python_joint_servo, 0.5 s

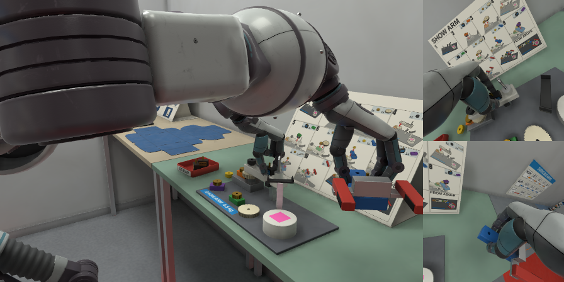R joints -21 115 59 110 67 -71 72, 774 -405 196, 0 0 -100, 91 -41 0, 29, tips 22 33 153, 29 83 154, 6 83 154. L joints 149 17 -118 110 66 -75 115, 737 -64 100, 4 0 -100, -96 -27 -4, 6, tips 22 -40 153, 25 -78 155, 9 -56 79. Torso joints 286. Base. Camera 332 -915 458, 25 93 -28, 96 -26 -2
right.servo_j([-0.361, 2.002, 1.027, 1.911, 1.175, -1.239, 1.253])
right.gripper.move(0.029)
right.move_thumb(0.022, 0.033, 0.153)
right.move_index(0.029, 0.083, 0.154)
right.move_middle(0.006, 0.083, 0.154)
left.servo_j([2.607, 0.289, -2.068, 1.917, 1.144, -1.310, 2.001])
left.gripper.move(0.006)
left.move_thumb(0.022, -0.040, 0.153)
left.move_index(0.025, -0.078, 0.155)
left.move_middle(0.009, -0.056, 0.079)
torso.move(0.286)
base.move(0.000, 0.000, 0.000)

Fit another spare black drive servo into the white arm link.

right.servo_j([-0.357, 2.003, 1.028, 1.912, 1.176, -1.245, 1.251])
right.gripper.move(0.015)
right.move_thumb(0.024, 0.071, 0.139)
right.move_index(0.029, 0.058, 0.145)
right.move_middle(0.006, 0.068, 0.148)
left.servo_j([2.638, 0.298, -2.052, 1.923, 1.178, -1.318, 1.980])
left.gripper.move(0.015)
left.move_thumb(0.022, -0.035, 0.154)
left.move_index(0.024, -0.082, 0.155)
left.move_middle(0.009, -0.055, 0.086)
torso.move(0.285)
